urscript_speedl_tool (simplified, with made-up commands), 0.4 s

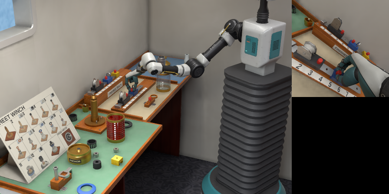R -84 1051 2396, 0 100 0, -92 0 40, 7, tips 14 34 124, 24 56 125, 5 56 125, -10 43 56, -22 42 51. Base. Camera 1113, 0 42 91, 100 0 0

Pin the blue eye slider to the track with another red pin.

speedl(in_tool([0.000, -0.001, -0.003, 0.00, 0.00, 0.00]), a=5)
rq_move(236)
set_thumb([-0.002, -0.034, 0.010])
set_index([0.003, 0.016, 0.005])
set_middle([0.000, 0.018, 0.007])
set_ring([0.000, 0.000, 0.000])
set_little([0.000, 0.000, 0.000])
set_base([0.000, 0.000, 0.000])
